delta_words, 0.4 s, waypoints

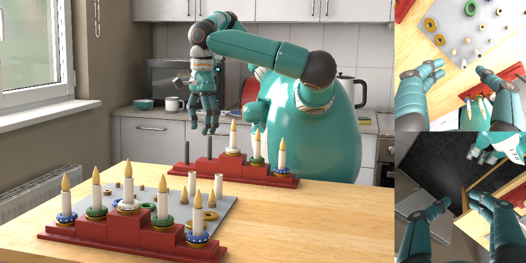R 38 217 1850, 1 100 1, 55 0 -84, 34, tips 0 -26 146, 12 24 146, -12 25 147. L 13 241 1251, 0 100 -1, -49 1 87, 58, tips 0 38 146, 12 -37 147, -12 -37 147. Base. Camera 467, 0 20 98, 100 -1 0

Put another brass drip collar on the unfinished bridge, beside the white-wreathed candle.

R right 0t500501500i500500500m500500500 L left 12 down 89 near 136 ccw 5 close 1t500500500i500500500m500500500 B500500500
